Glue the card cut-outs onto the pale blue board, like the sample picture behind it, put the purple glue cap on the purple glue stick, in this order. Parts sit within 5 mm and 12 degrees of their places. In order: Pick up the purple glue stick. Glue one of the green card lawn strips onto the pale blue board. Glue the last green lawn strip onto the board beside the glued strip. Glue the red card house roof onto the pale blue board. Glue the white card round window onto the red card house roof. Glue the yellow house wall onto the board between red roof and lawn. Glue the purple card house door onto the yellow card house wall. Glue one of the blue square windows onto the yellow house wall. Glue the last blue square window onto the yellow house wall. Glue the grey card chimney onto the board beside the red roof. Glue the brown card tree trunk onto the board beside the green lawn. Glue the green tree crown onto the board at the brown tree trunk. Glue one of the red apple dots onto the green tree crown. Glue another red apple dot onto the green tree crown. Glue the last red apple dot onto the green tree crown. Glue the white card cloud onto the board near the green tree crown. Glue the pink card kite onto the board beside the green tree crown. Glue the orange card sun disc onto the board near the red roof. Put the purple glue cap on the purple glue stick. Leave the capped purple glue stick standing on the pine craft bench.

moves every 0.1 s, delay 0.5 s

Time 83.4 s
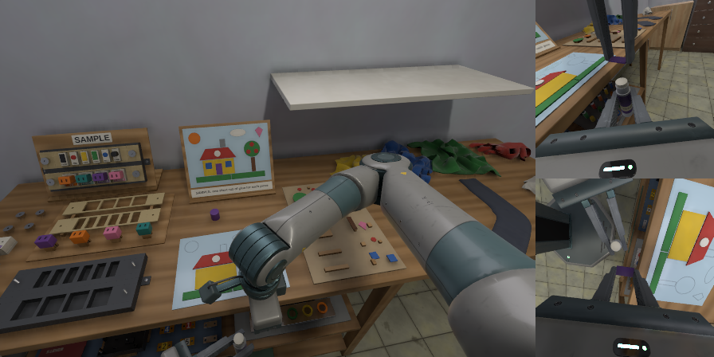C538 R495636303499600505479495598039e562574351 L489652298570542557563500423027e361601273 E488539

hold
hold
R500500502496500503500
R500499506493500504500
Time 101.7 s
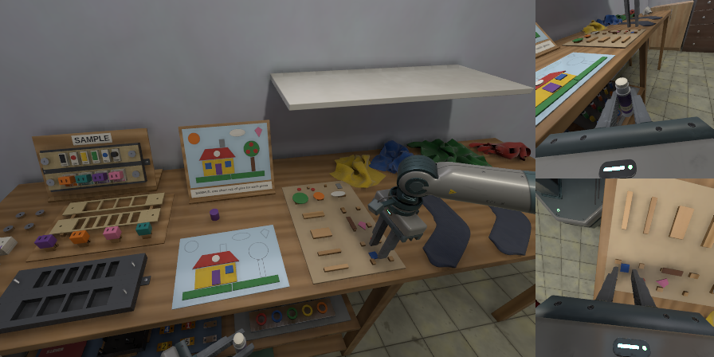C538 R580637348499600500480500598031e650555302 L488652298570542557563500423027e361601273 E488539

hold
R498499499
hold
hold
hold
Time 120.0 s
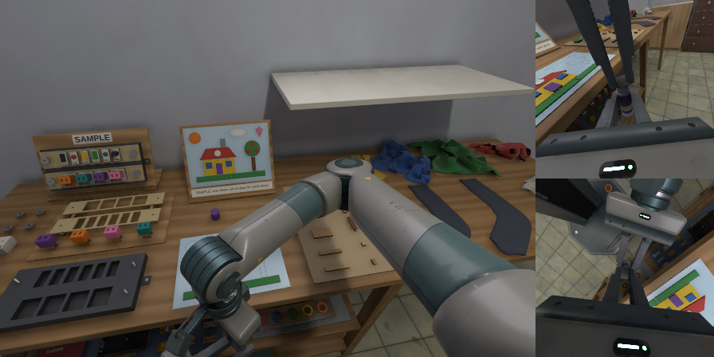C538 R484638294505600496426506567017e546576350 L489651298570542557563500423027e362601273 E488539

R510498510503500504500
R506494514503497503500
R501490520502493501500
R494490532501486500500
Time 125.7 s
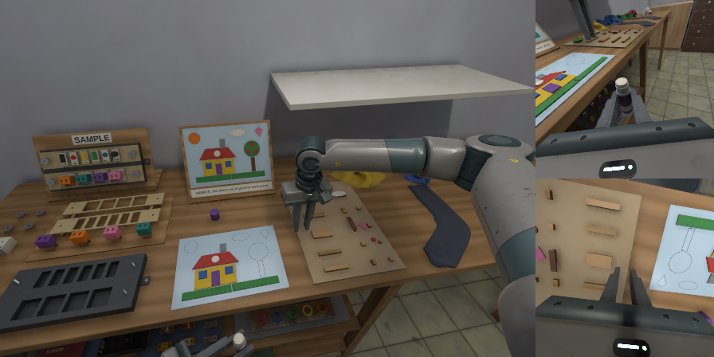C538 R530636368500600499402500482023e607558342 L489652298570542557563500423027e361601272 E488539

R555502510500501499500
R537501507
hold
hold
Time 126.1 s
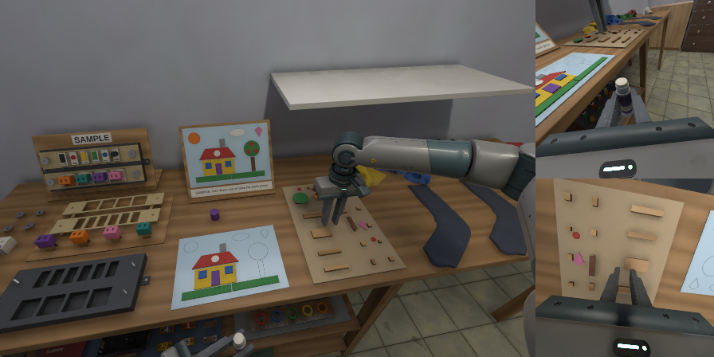C538 R553636373499600500401499483023e624556331 L489651298570542557563500423027e361601273 E488539

hold
hold
hold
hold
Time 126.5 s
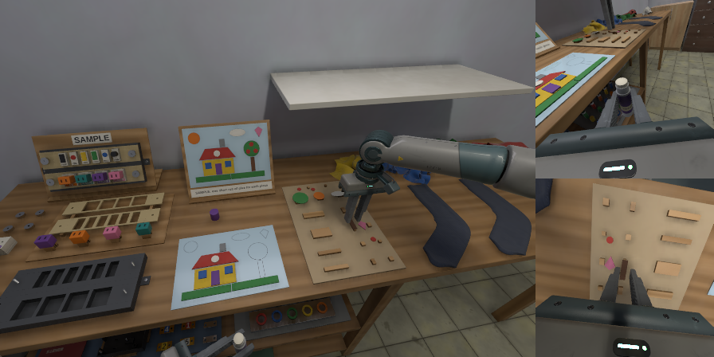C538 R570636376500600499401499484023e634556322 L489651298570542557563500423027e361601273 E488539

R498499499
hold
hold
hold
hold
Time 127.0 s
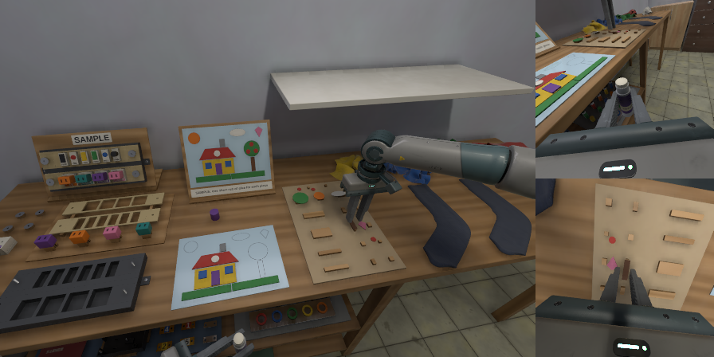C538 R570636376500600499401500484023e634556322 L489651298570542557563500423027e361601273 E488539

R499504498
R499509498
R499511498
R499509499
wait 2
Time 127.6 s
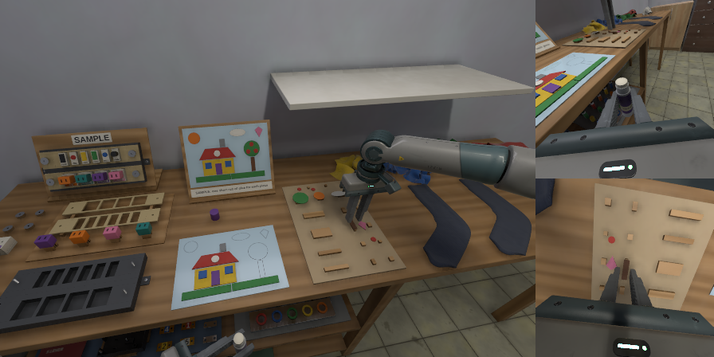C538 R570636376500600499401500484023e634556322 L489651298570542557563500423027e361601273 E488539

hold
R500499499500500500492
hold
R500499499500500500493
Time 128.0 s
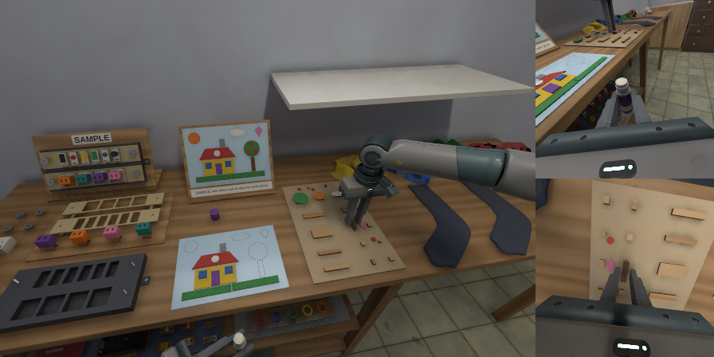C538 R570640376500600499401500484023e634557322 L489651298570542557563500423027e361601273 E488539

hold
R500497499
R499488498e500492501
R495480495501500500495
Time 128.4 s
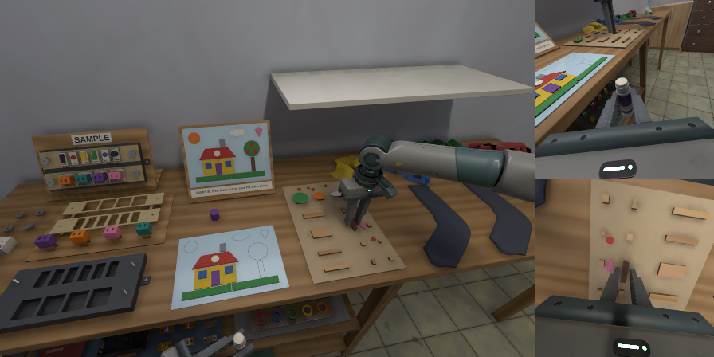C538 R570640376500600499401500484016e634557322 L489651298570542557563500423027e361601273 E488539

R482480482
R468486466
R456493455
R452497451
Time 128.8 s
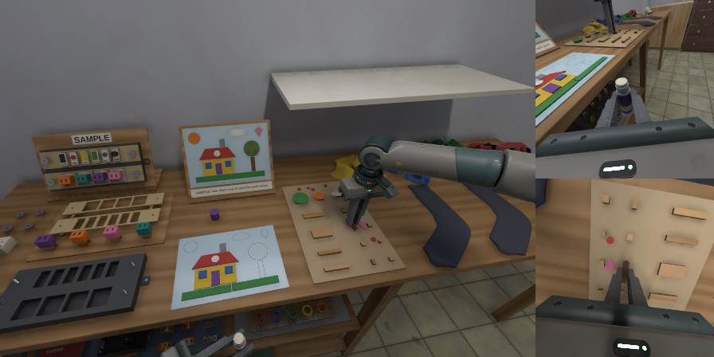C538 R570640376500600499401500484013e634557322 L489651298570542557563500423027e361601273 E488539

R451499450499499500500
R451499449
R451499450e472504523
R452500449499500499500
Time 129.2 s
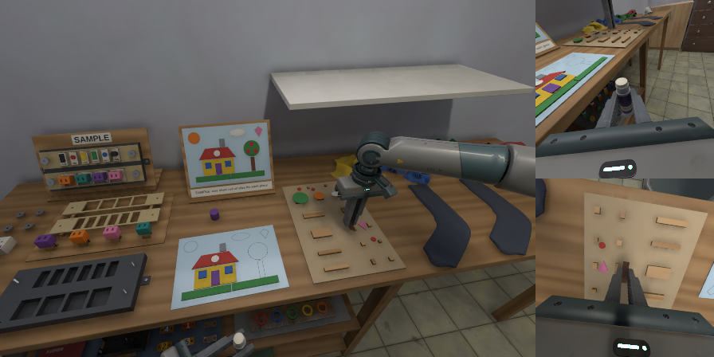C538 R563634369500600501401500484013e634554323 L489651298570542557563500423027e361600273 E488539

R452500449
R451500449500500499500
R451500450500499499500
R452500450
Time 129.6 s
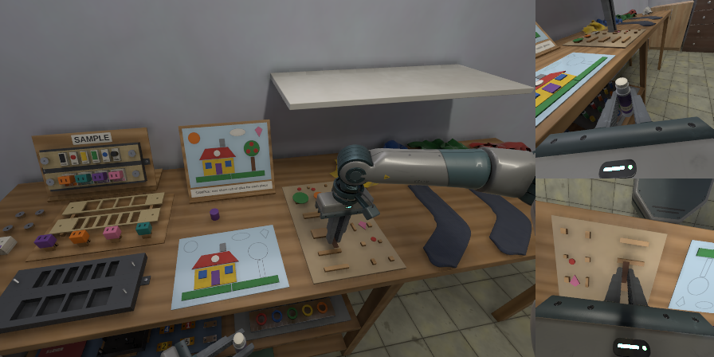C538 R546634353501600501401501484013e628556328 L489651298570542557563500423027e361600273 E488539

R452500450e435511527
R452499450500500499500e429510526
R452500450e422510522
R452500450500500499500
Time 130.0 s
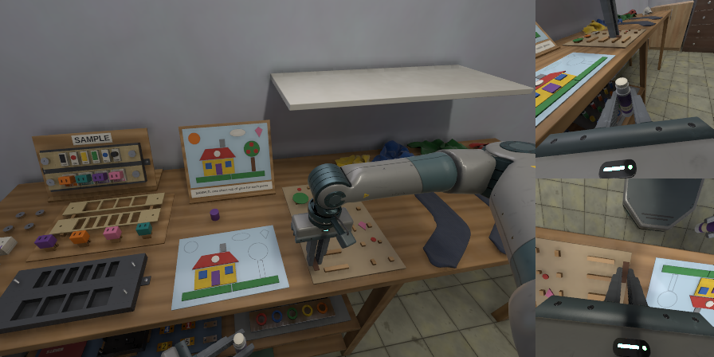C538 R530635336502600501401502484013e615559337 L489652298570542557563500423027e361601273 E488539

R452500449500500499500
R453500449
R453500450500499499500
R456500454
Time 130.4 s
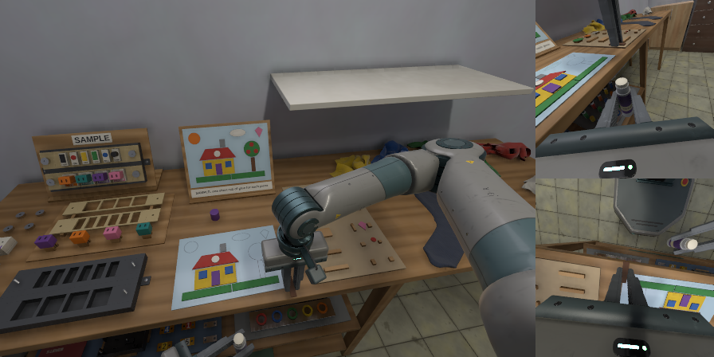C538 R513635320503600501402503483013e594562347 L489652298570542557563500423027e361601273 E488539

R467505465
R480509477499500500500
R491509489
hold
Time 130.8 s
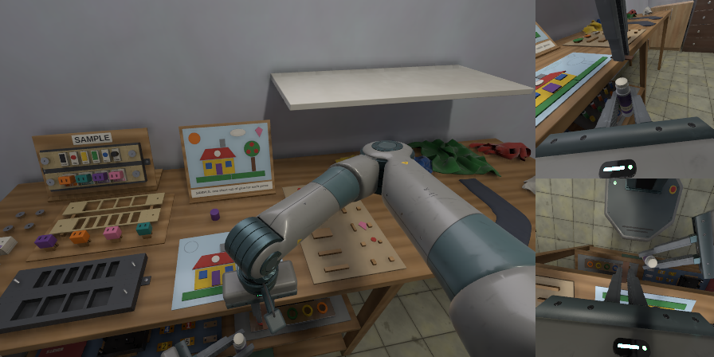C538 R497635303505600501402505483013e565567353 L489652298570542557563500423027e361601273 E488539

hold
R501500499500500500500
hold
hold
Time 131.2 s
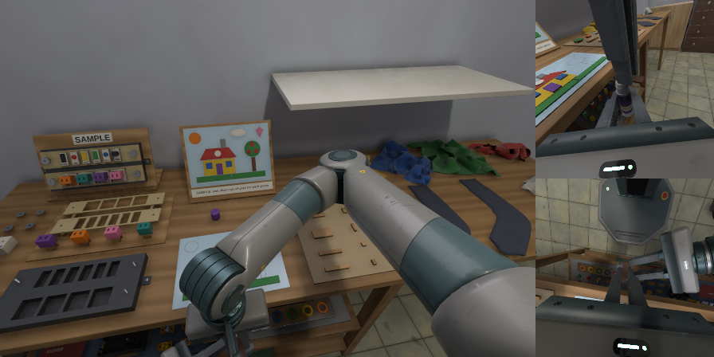C538 R486637292506600501402506482013e543571351 L489652298570542557563500423027e362601273 E488539

R501500504500500501500
R500500509500500502500
R499500514500500503500
R499500516499500504500
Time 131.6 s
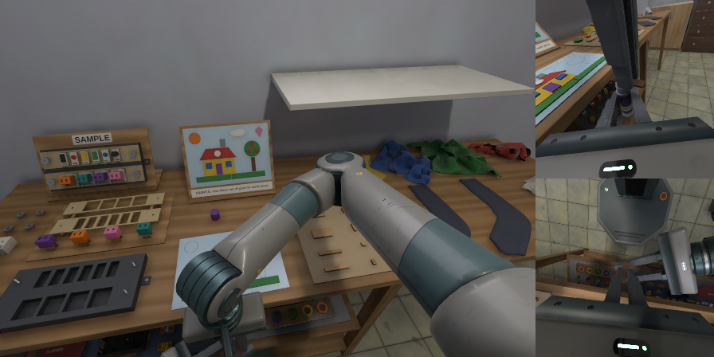C538 R486638291506600501402506482013e541572350 L489652298570542558563500423027e361601272 E488539

R498500516
R498498516500500503500
R500494516500500502500
R503490518
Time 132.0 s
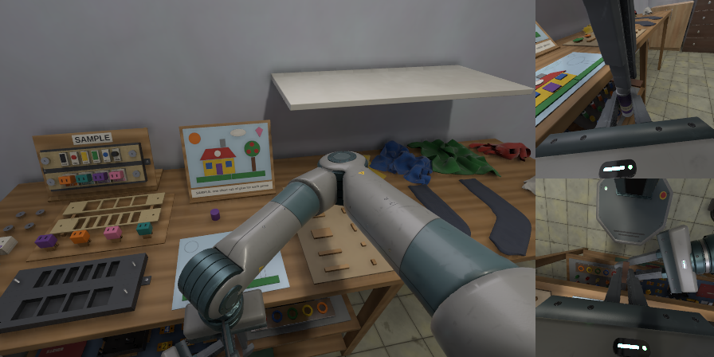C538 R485638293505600501402505482013e542572351 L489652298570542557563500423027e362601273 E488539

R509490529
R514494542
R518499552500499501500
R520503556
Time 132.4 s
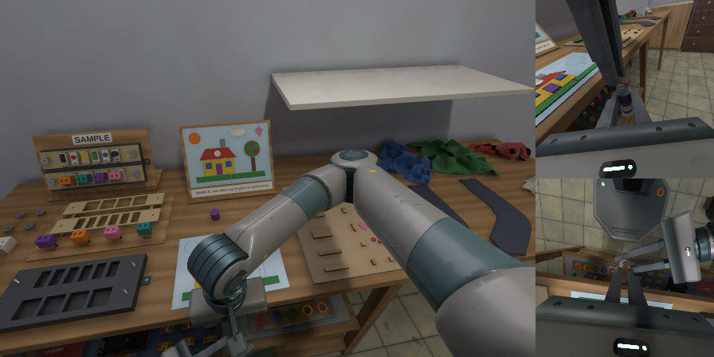C538 R484638298501600500402501482013e548571351 L489652298570542557563500423027e361601273 E488539

R521507557
R520509556
R518511552e533495496
R516511545
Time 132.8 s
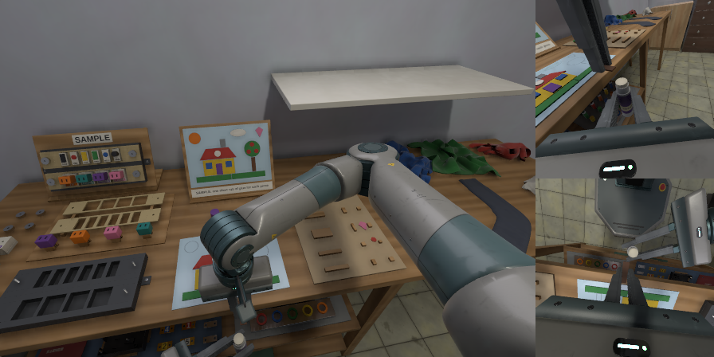C538 R487635309501600499402501482013e557568353 L489652298570542557563500423027e362601273 E488539

R511507530
hold
hold
hold
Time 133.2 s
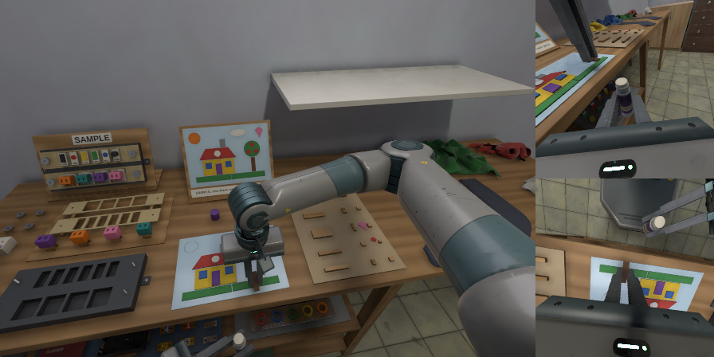C538 R494638328500600499402500481013e574566352 L489652298570542557563500423027e361601273 E488539

hold
hold
hold
R501500499
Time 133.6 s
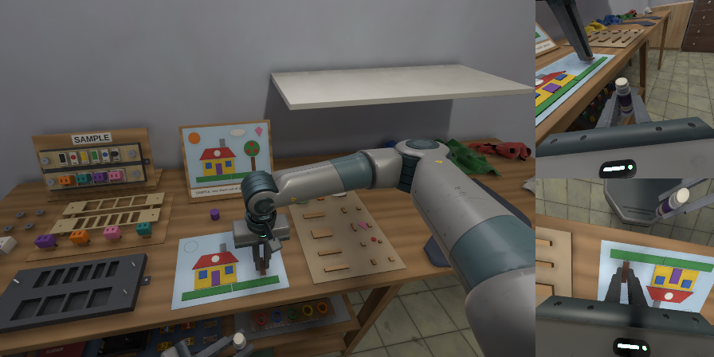C538 R497640338500600499402500481013e581565351 L489651298570542557563500423027e361601272 E488539

hold
hold
R500504499
R499507499500499500500
R499509499
R500507499
R500504499
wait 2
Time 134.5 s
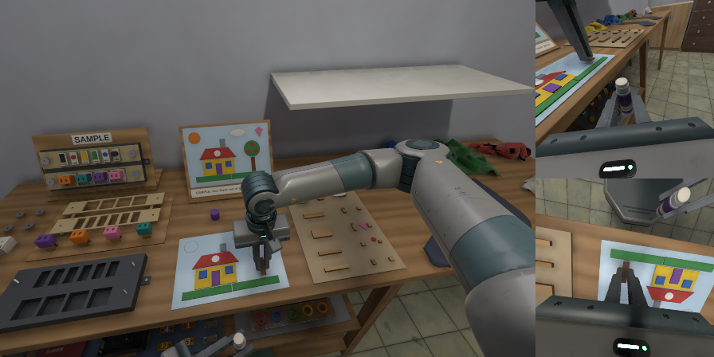C538 R497640338500600500402500481013e581565351 L489651298570542557563500423027e361601273 E488539

R500501499500500500510
R500500499500500500506
hold
R501500499
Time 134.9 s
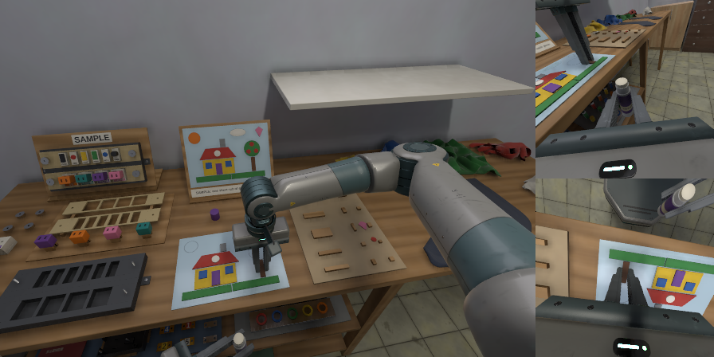C538 R497643338500600499402500481013e580567350 L489651298570542557563500423027e361601273 E488539

R501498499
R502490501
R504482505
R511480520501502500500
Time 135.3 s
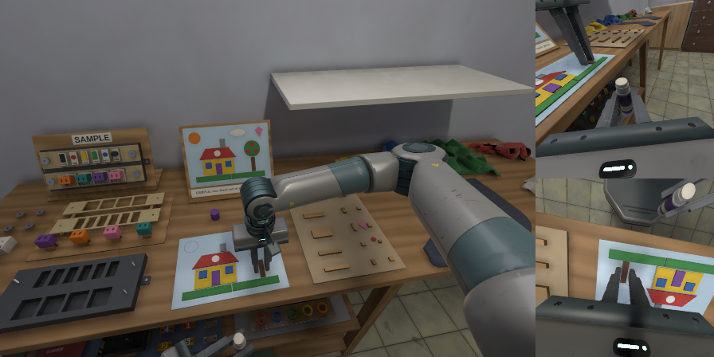C538 R497643338500600499402500481019e580567350 L489651298570542557563500423027e361601273 E488539

R520485537501504500500
R527491550500505500500
R530494556500505500540
R530495557500505500540
R530495557500505500540
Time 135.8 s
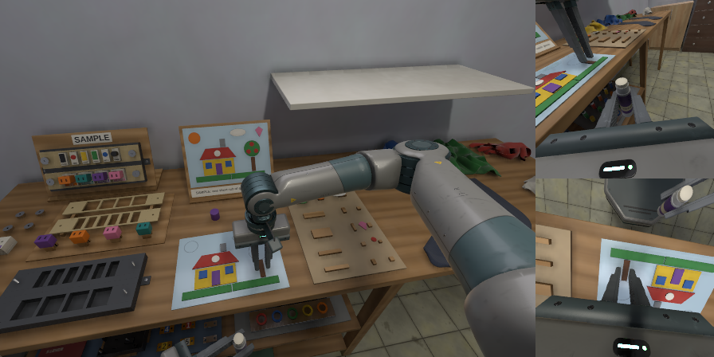C538 R497640339500600499402500481019e581565351 L489651298570542557563500423027e361601273 E488539

R530496557501505500516
R530496557501505500500
R530497557501505500500
R530498557501505500500
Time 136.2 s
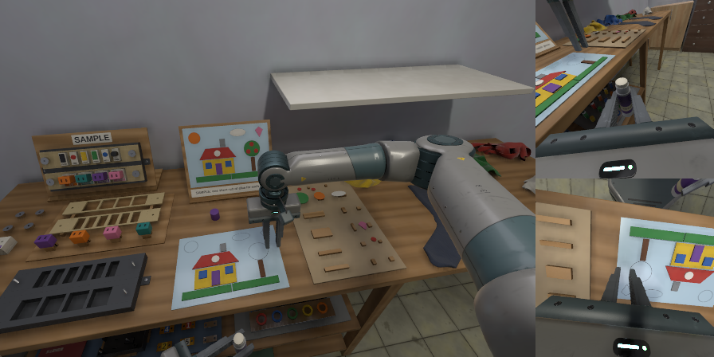C538 R506637356500600499401500486036e589561349 L489651298570542557563500423027e361601272 E488539

R530499557501505500500
R530500556501505500500
R528501552501504500500
R524501546501503500500
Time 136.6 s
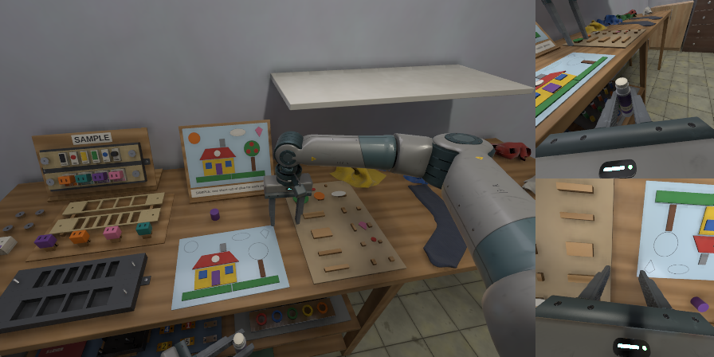C538 R516636375500600499400500492067e595560347 L489651298570542557563500423027e361601272 E488539

R516501530
R508500515
R502500503501501499500
hold
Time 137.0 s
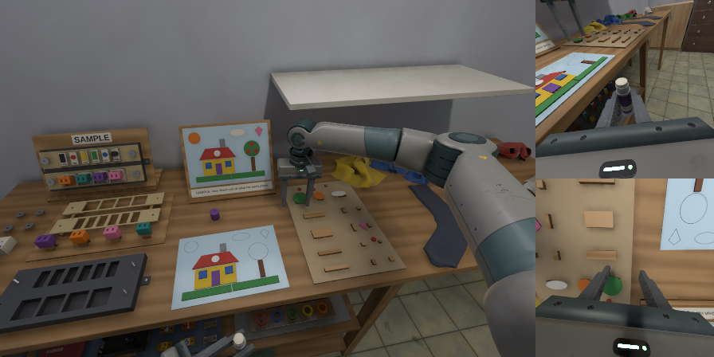C538 R526636395500600499400500498067e596559347 L489651298570542557563500423027e361601272 E488539

hold
R500499499
R500502499
R500508499
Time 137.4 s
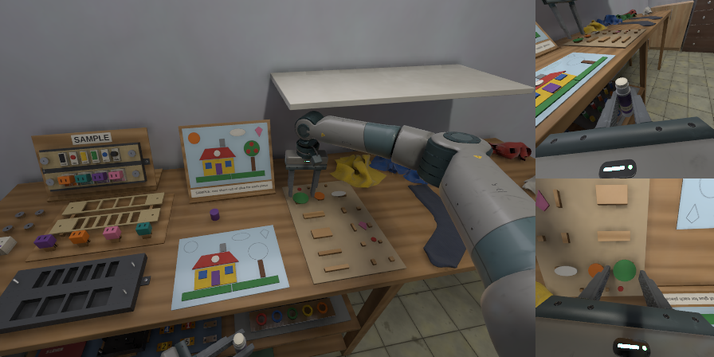C538 R532636405499600499400499500067e594559347 L489651298570542557563500423027e361601272 E488539

R501511499
R501511500
R500506500
hold
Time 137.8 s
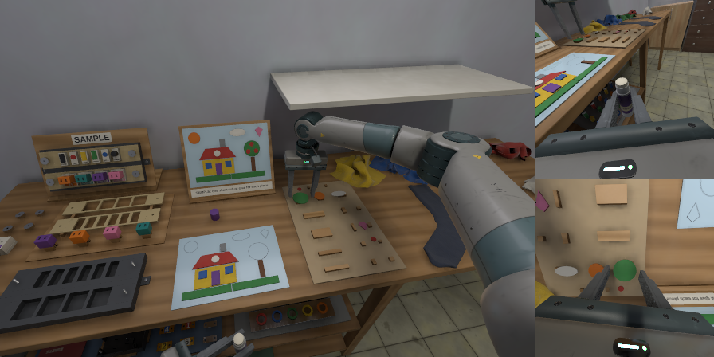C538 R532636405500600500400500500067e594559347 L489651298570542557563500423027e361601272 E488539

hold
R500499499500500500492
hold
R500499499500500500492
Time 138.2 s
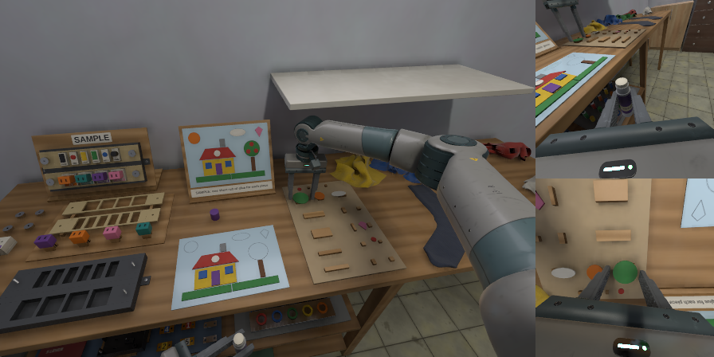C538 R532640405500600499400500501067e593561347 L489651298570542557563500423027e361601272 E488539

hold
R500498498500500500492
R500490498
R499483493
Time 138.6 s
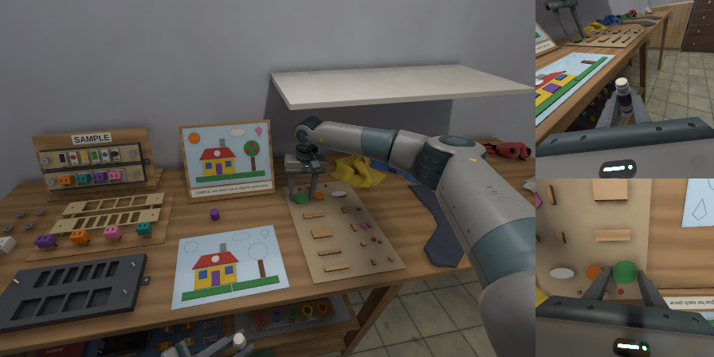C538 R532641405500600500400500501059e593561347 L489651298570542557563500423027e361601272 E488539

R492480477501501500500e509488498
R485485457500503500500
R480491442500504500500
R478496436499505500500
R477498434499505501500
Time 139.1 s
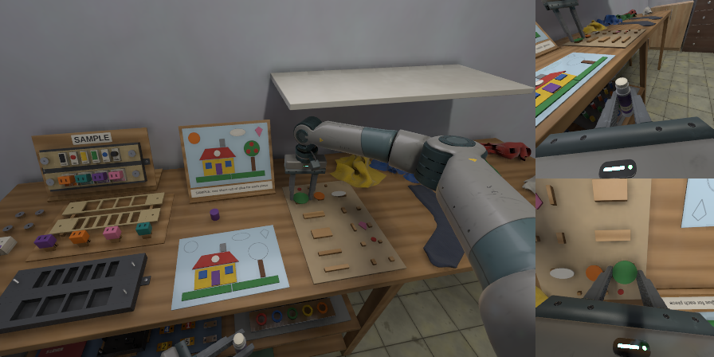C538 R532640405500600499400500500056e593561347 L489651298570542557563500423027e361601272 E488539

R476500433499505501500
R476500433499505501500
R476500433499505501500
R476500433499505501500
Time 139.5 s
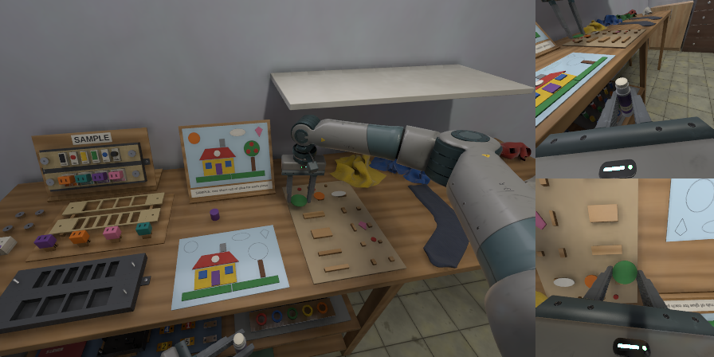C538 R527635394500600501400500503056e597558346 L489651298570542557563500423027e361601272 E488539

R476500434499505502500e487505504
R476500434499505502500
R476500434499505502500
R476501434500505501500
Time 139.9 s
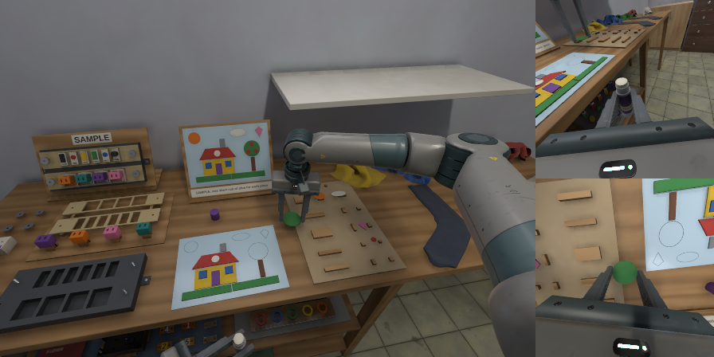C538 R519635372500600501400500509056e600559345 L489651298570542557563500423027e361601272 E488539

R476500435500504501500
R476500435500504501500
R476500435499505502500
R476500434499505502500
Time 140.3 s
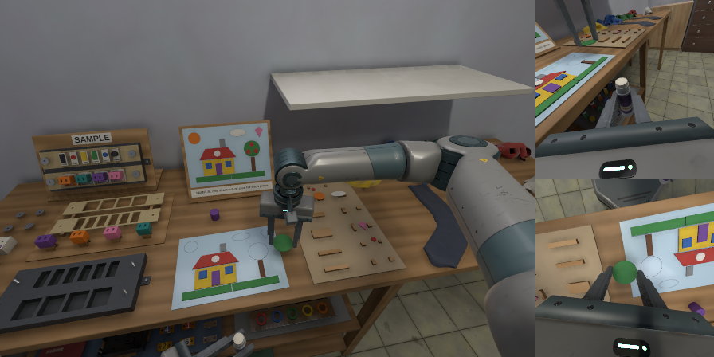C538 R511635350498600501401498515056e597561346 L489652298570542557563500423027e361601272 E488539

R476500434499505502500
R477500436500505501500e439517504
R478501440500504501500e438516501
R484506454500503501500
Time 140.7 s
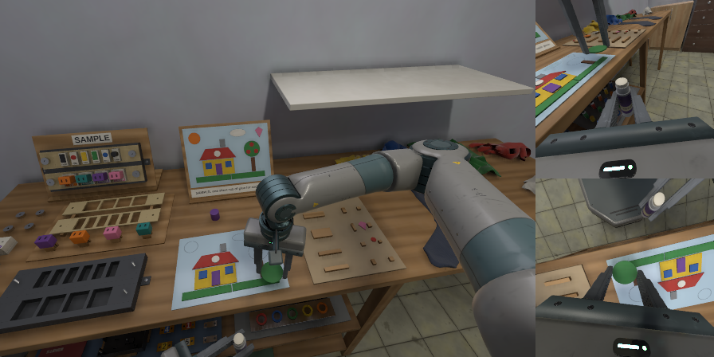C538 R503635328497600501402497520056e586565349 L489652298570542557563500423027e361601273 E488539

R490510471
R496508486
hold
R501501498
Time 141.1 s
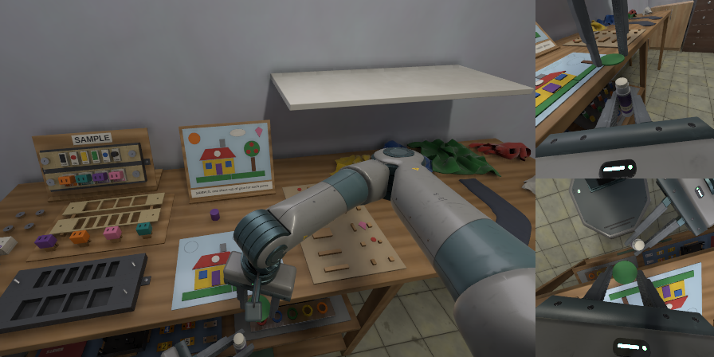C538 R494635307495600501404495526056e568571351 L489652298570542557563500423027e361601273 E488539

hold
hold
R496500501499501499500
R491499502499501498500
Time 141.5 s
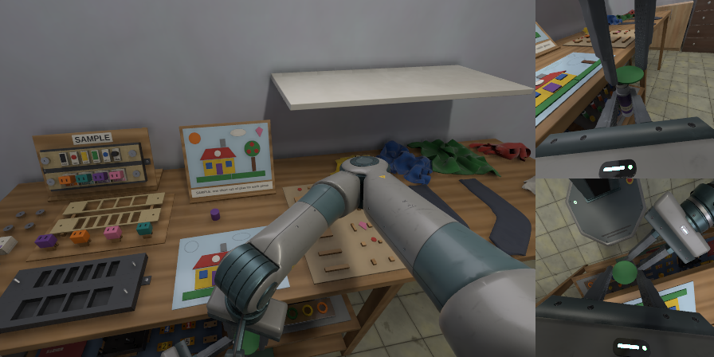C538 R490638295494600502404494529056e555576351 L489652298570542557563500423027e362601273 E488539

R486499504499500497500
R484499504
R484499504499500497500
R485499505499500498500
R489494510500499498500
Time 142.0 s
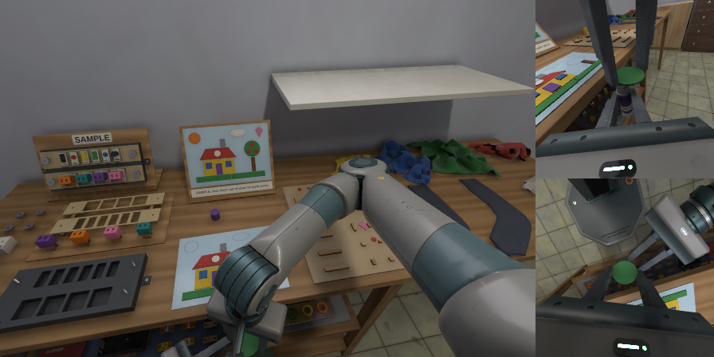C538 R489638294494600501404494529056e555576351 L489652298570542557563500423027e361601273 E488539

R496490517500497499500
R504490533500494500500
R511494548500491500500
R515499559500489500500
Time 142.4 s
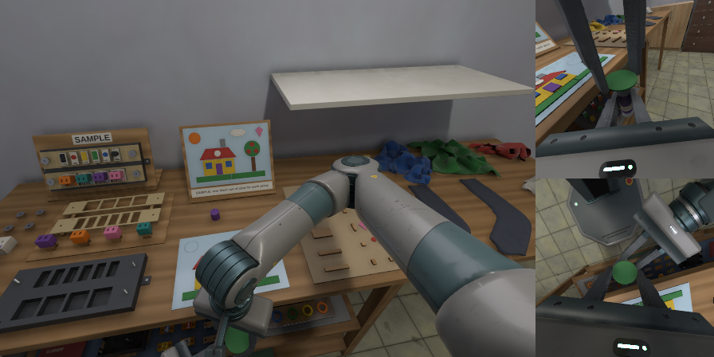C538 R484638296498600500404498529056e549575351 L489652298570542557563500423027e361601273 E488539

R517502563501489500500
R516504564501488500500
R516506565501487500500
R516507565501487500500
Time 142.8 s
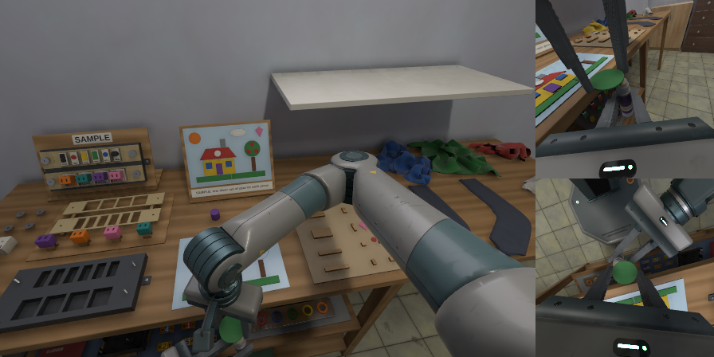C538 R482636301500600500403500526056e550572352 L489651298570542557563500423027e362601273 E488539

R517508564501487501500
R516508559501488501500
R514507552501489500500
R509505534501493500500
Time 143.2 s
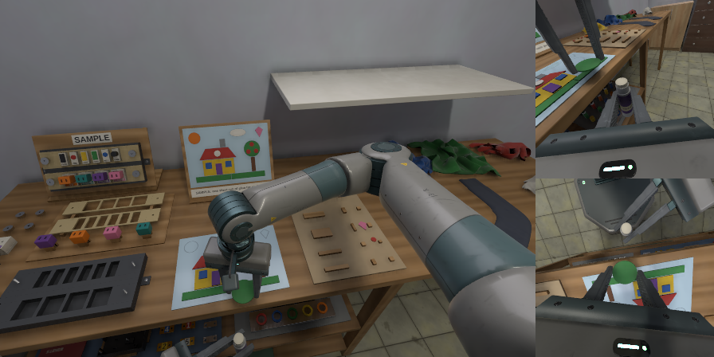C538 R487636322500600499401500513056e565567352 L489651298570542557563500423027e361601273 E488539

R504502517
hold
hold
hold
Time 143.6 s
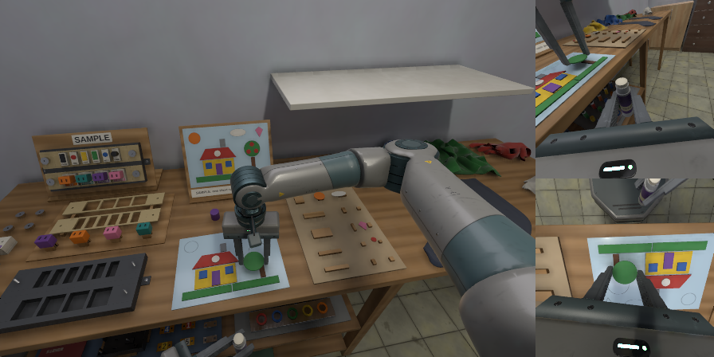C538 R492639344500600499400500498056e577565351 L489651298570542557563500423027e361601272 E488539

R501503499
R500507500
R500509500
R500508500
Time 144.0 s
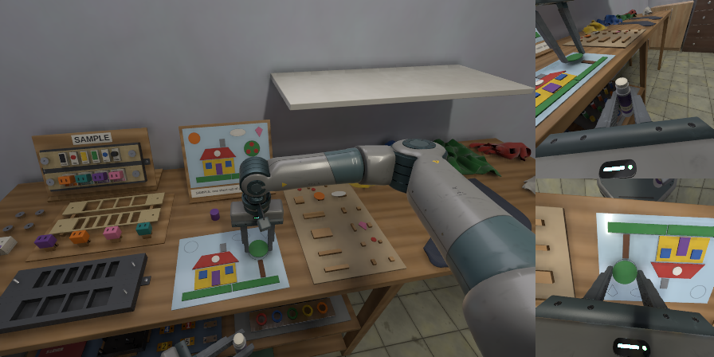C538 R494641352500600500400500492056e579565351 L489651298570542557563500423027e361601272 E488539

hold
hold
hold
R501500499500500500510
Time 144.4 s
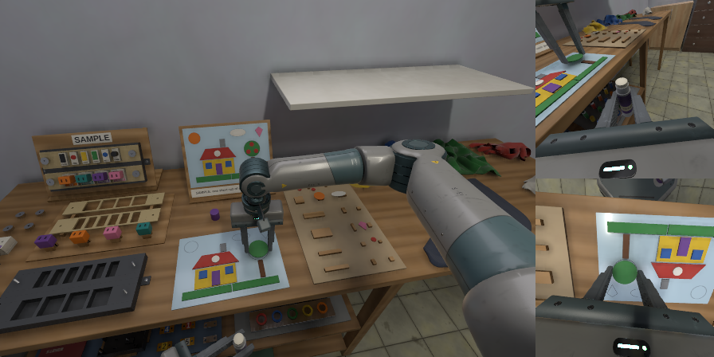C538 R494641352500600500400500492056e579565351 L489651298570542557563500423027e361601272 E488539

R501500499500500500506
hold
hold
R501499499
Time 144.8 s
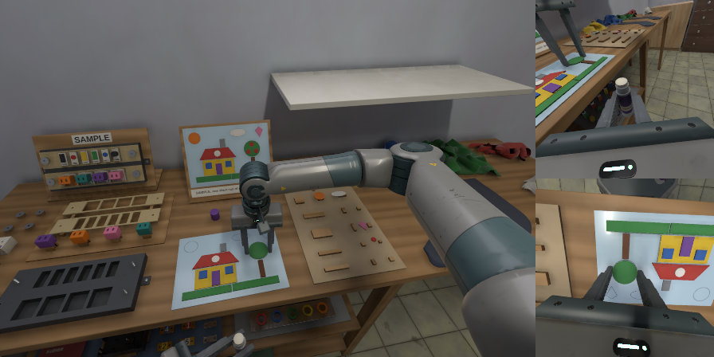C538 R494643353500600500400500492056e578567351 L489651298570542557563500423027e361601273 E488539

R501490500
R504482505500501500500
R512480521500504500500
R522485537500508500500
